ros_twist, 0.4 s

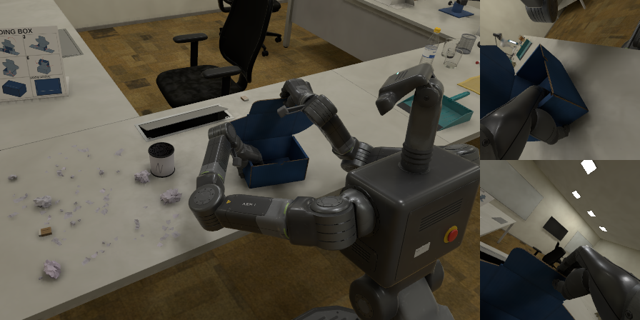R 560 -11 290, 64 -17 -75, 73 -18 66, 0, tips 15 37 124, 20 50 124, 4 50 125, -12 51 122, -29 52 110. L 560 106 18, 13 -4 -99, 21 98 -1, 28, tips 15 -25 124, 21 -67 125, 4 -69 126, -13 -69 121, -28 -71 109. Base. Camera -370 760 963, 66 -43 -61, -51 -86 6

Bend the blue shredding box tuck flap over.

right_twist: {linear: {x: 0.023, y: -0.006, z: -0.013}, angular: {x: -0.10, y: -0.41, z: -0.01}}
right_gripper: {position: 0.000}
right_thumb: {thumb_x: 0.000, thumb_y: 0.000, thumb_z: 0.000}
right_index: {index_x: 0.000, index_y: 0.000, index_z: 0.000}
right_middle: {middle_x: 0.000, middle_y: 0.000, middle_z: 0.000}
right_ring: {ring_x: 0.000, ring_y: 0.000, ring_z: 0.000}
right_little: {little_x: 0.003, little_y: -0.001, little_z: -0.001}
left_twist: {linear: {x: -0.001, y: 0.000, z: 0.001}, angular: {x: 0.00, y: 0.00, z: 0.00}}
left_gripper: {position: 0.032}
left_thumb: {thumb_x: 0.000, thumb_y: 0.000, thumb_z: 0.000}
left_index: {index_x: 0.001, index_y: -0.003, index_z: 0.000}
left_middle: {middle_x: 0.000, middle_y: 0.000, middle_z: 0.000}
left_ring: {ring_x: 0.000, ring_y: 0.000, ring_z: 0.000}
left_little: {little_x: 0.000, little_y: 0.000, little_z: 0.000}
cmd_vel: {linear: {x: 0.000, y: 0.000}, angular: {z: 0.000}}
